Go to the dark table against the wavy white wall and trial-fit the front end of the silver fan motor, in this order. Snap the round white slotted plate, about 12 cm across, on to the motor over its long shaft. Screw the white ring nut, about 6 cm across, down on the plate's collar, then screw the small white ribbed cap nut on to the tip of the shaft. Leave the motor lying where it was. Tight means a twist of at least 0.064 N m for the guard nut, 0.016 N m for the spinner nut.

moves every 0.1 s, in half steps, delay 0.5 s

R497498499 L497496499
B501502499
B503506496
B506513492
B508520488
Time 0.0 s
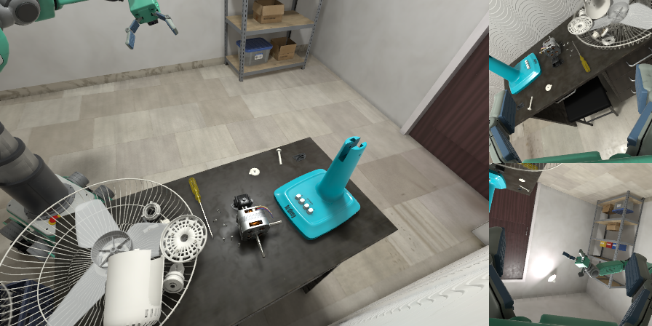C548 R354583315561547564428498570116e305479305 L439568427530549418406528483116e373560537

B511527484
B514533481
B518538477
B520543474
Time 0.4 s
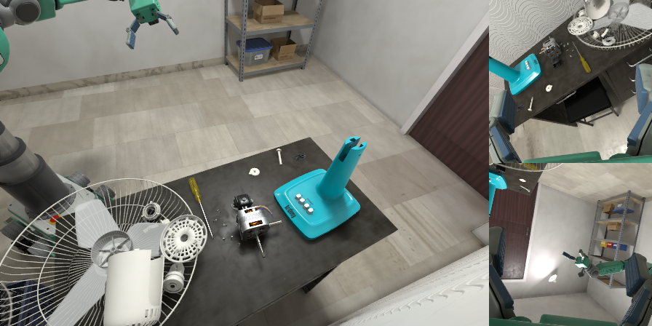C548 R355584315562547563429498571116e306479307 L440567426529549418406529484116e377560538

B522548471
B524552468
B527556465
B528559463
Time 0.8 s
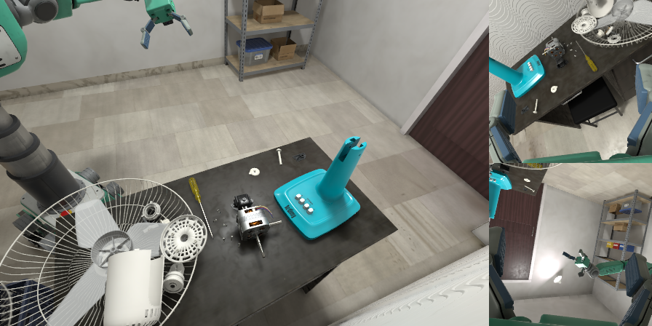C548 R361583321565547560433498574116e313478316 L453567427524549416405529489116e395560542

B530563462
B531565461
B532566459
B532567458
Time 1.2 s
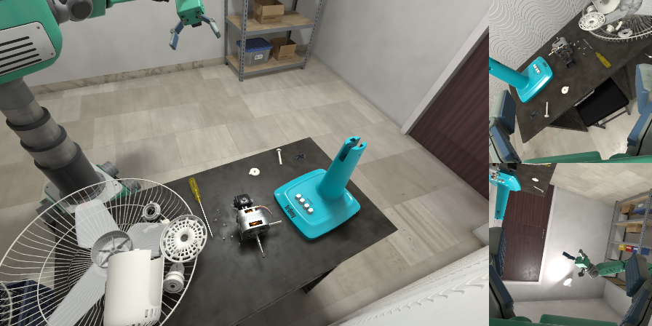C548 R373583330571547553440498580116e324479329 L474567427516549414404528498116e427560547

B532567458
L496496499 B532567459
B531566460
B530565461
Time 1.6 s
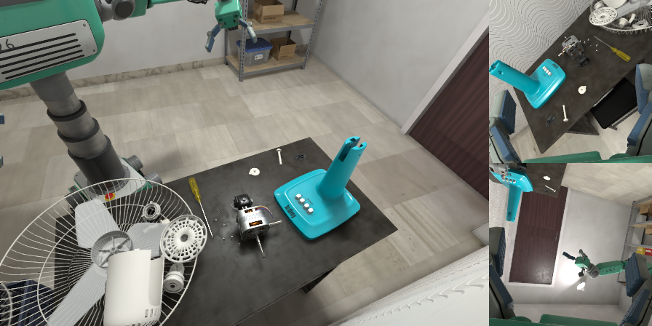C548 R389583339576547545450498587116e340479344 L501568424506549413405528509116e468560548

B529562462
B528559463
B527556465
B525552468
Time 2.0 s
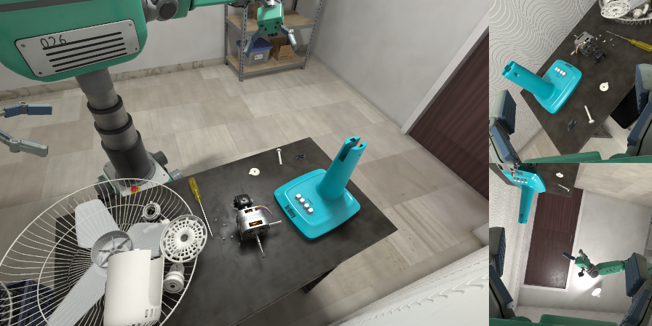C548 R407583347581547535461498592116e358479358 L529568418495549413406528521116e510560545

B522547471
B519543474
B516537478
B514531481
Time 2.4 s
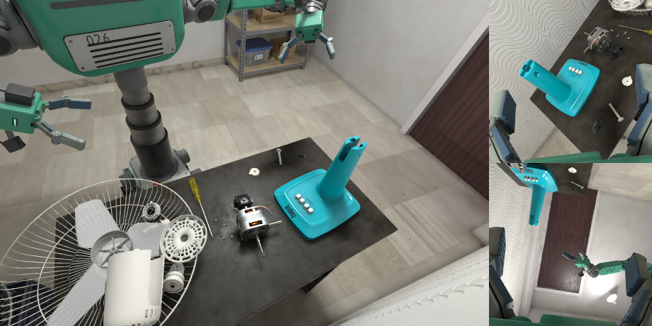C548 R423583352584547526471498596116e376479367 L552568409486549414409528531116e548560537

B512525484
B509519488
B505513493
hold
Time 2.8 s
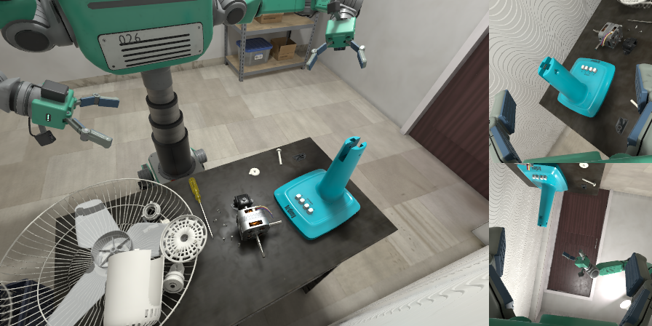C548 R436583355586547519479498598116e389479373 L568568402479549415412528538116e574559529

hold
hold
hold
hold
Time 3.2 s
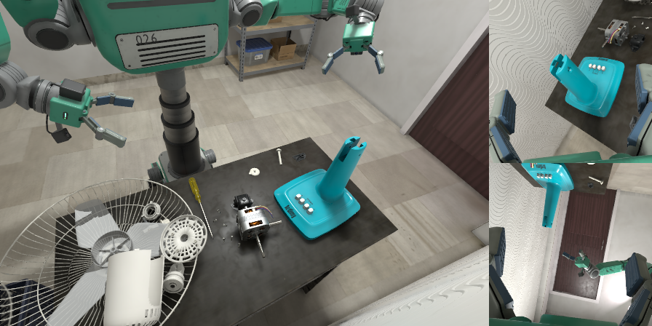C548 R441584355587547516482498598116e395479376 L575568397476549416413528541116e586559525

hold
hold
hold
hold
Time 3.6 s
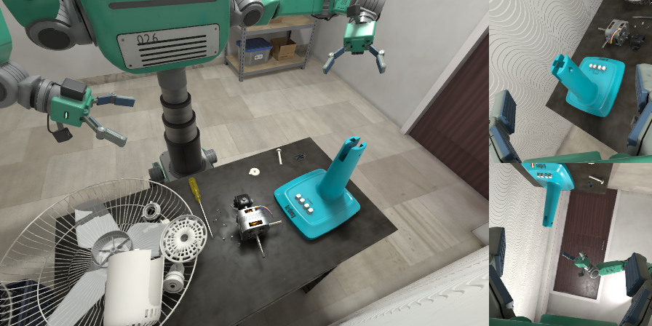C548 R441584355587547516482498598116e396479376 L575567397476549416413529541116e586559525

hold
hold
hold
L493494498498502501500
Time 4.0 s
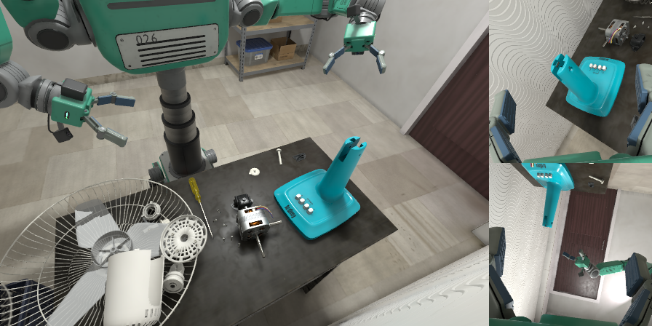C548 R441583356587547516482498598116e396479376 L575568397476549416413528541116e586560525

L490490495499502503500
L488484491498502507500
L485480488496504508500
L482476485495506510500
L479470482494506513500
L477466477493506515500
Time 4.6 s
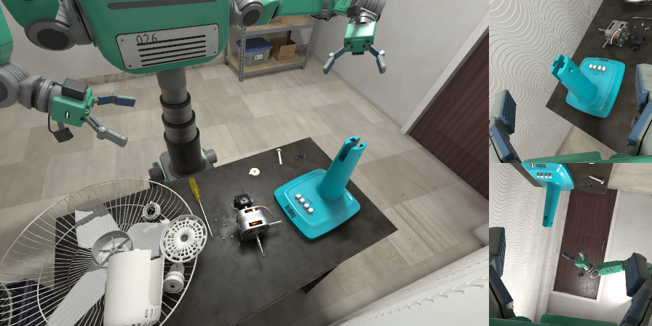C548 R441583356587547516482498598116e396479376 L575567397475548416413528542116e586559525

L477462472492504518500
L478458468490502521500
L478456463490502521500
L480454458491500522500
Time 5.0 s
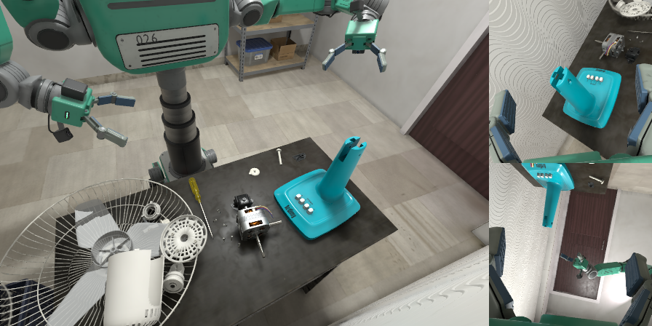C548 R441583355587547516482498598116e396479376 L572563393469543416413522544116e587554522

L482452451490496525500
L486452445491494527500
L491456440492490526500e504462447
L495460434494486525500e502460442
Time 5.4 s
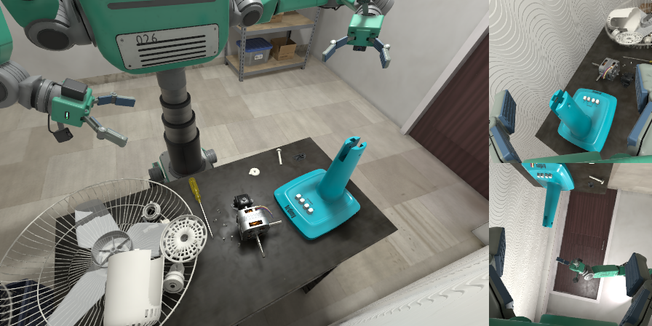C548 R441583355587547516482498598116e396479376 L568555386461533414411513545116e589546517

L498466430497484527500e500460441
L501476427499480526500e499466432
L504488424503478526500e496466431
L504500422507476525500e494470426
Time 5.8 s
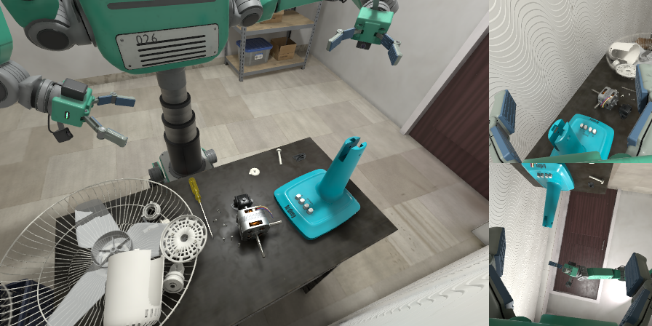C548 R441583355587547516482498598116e396479376 L566546374460520411409498541116e590537507

L504512422511474526500
L500526425515472524500
L496542429521472522500e487484417
L489554434526474520500e484490416
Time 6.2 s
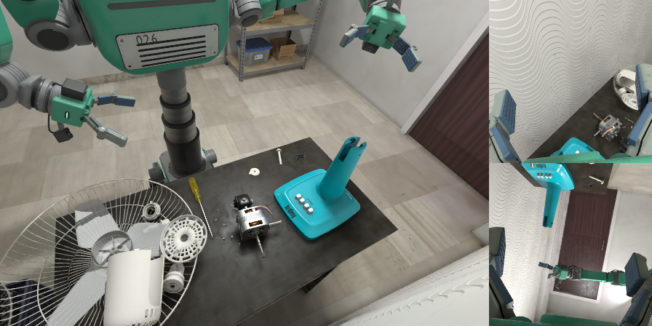C548 R441583355587547516482498598116e396479377 L567541358469513406406481528116e590529494

L481568441530476519500e483496417
L471576451534478517500e479498418
L467578461538480510500e475498420
L464568473541482496500e470492424
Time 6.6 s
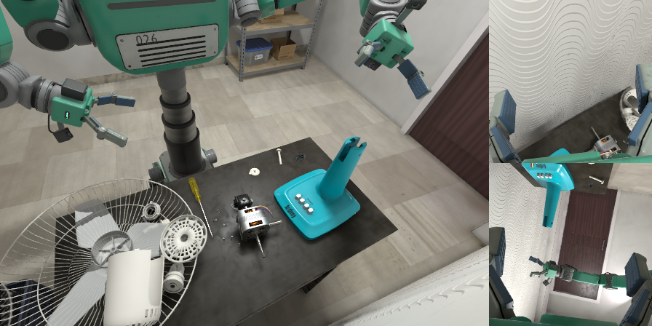C548 R441583355587547516482498598116e396478377 L568547342485519403408462507116e588523478

L459560487544488482500e463486426
L452554503549496478500e460486432
L442556517552502479500e462490435
L435552526551508483500e461492440
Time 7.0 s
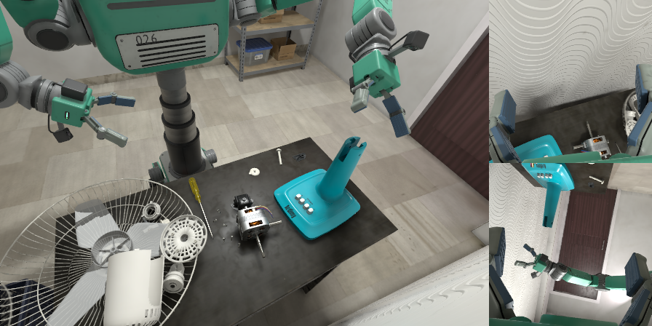C548 R441583355587547516482498598116e396478377 L564563331496541409414453482116e584522461

L430548536551514488500e462494443
L430540541550518490500e464498449
L431532544547520494500
L435526545541520496500
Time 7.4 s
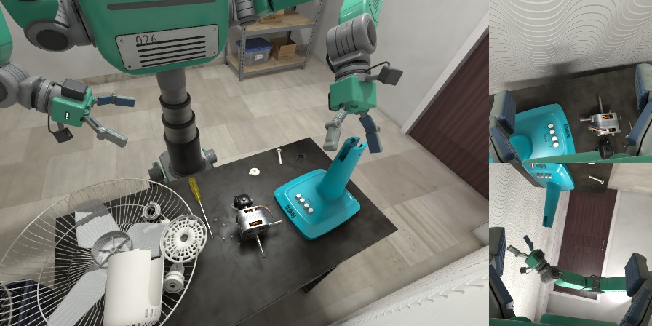C548 R441583355587547516482498598116e396478377 L554576330507570429410474466116e577520447

L442518545537518497500
L449512540532518499500
L457506533526516501500
L467504527520512501500
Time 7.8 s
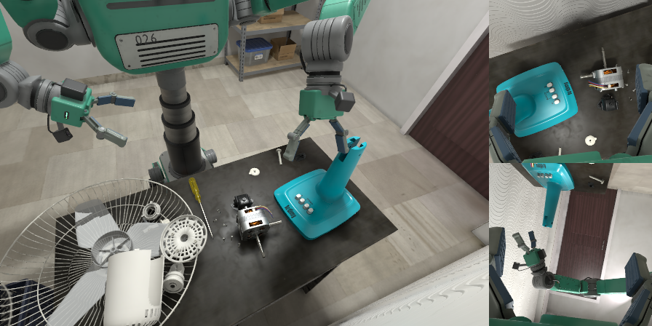C548 R441583355587547516482498598116e396478377 L540586337506590457405492471116e569518437

L478502521513508502500
L488498513509506501500
hold
L499498503500500500500
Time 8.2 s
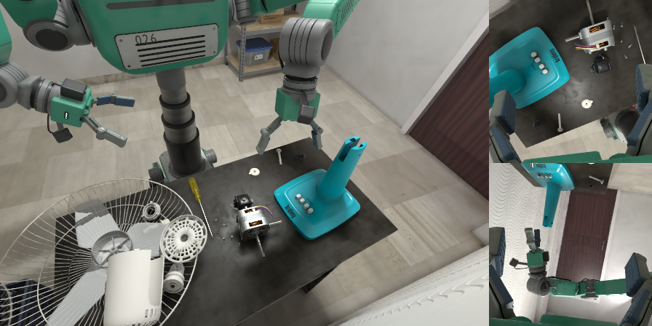C548 R441583355587547516482498598116e396478377 L529589345502598479402498483116e565518431

hold
hold
hold
hold
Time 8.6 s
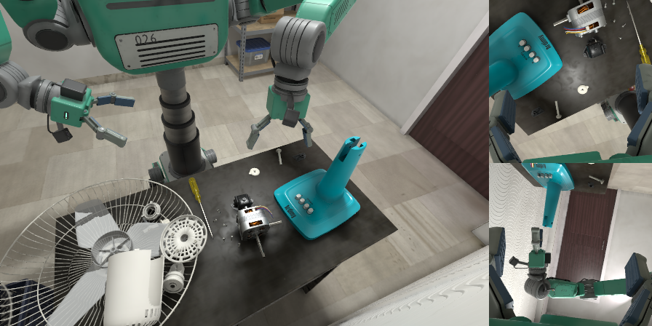C548 R441583355587547516482498598116e396478377 L525590348500599486401499487116e563519430

L501494504
hold
L499494504
hold
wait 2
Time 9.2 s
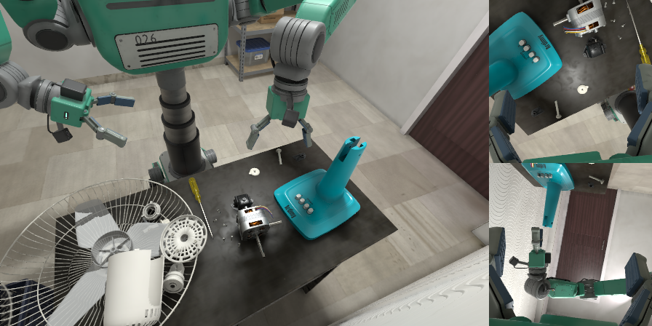C548 R441584355587547516482498598116e396478377 L525590348500599485401498487116e563519430

R501498502
R503504501499500503500
R508514497498498505500e500508487
R512524493494496506500e494512479
R518532491493496509500e494516472
R522542490491496512500e496518465
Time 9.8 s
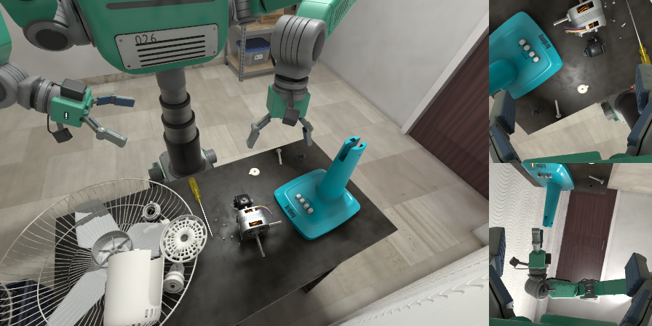C548 R441584355587547516482498598116e396478377 L525590348500599485401498487116e564518430

R527550486488496515500e496524459
R531554485487494517500e492528456
R536556483487494517500e491532452
R541558483486494520500e490536448
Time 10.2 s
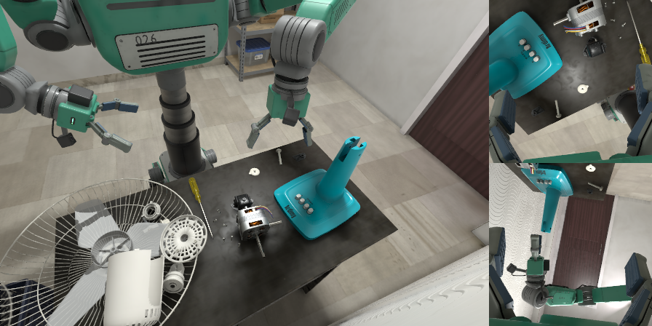C548 R444589354584552517480501598116e396480373 L525590348500599485401498487116e564519430

R542556480484496521500e487540447
R546552479484496521500e485544446
R546546479484496521500e483550447
R545538477484498521500e481552447
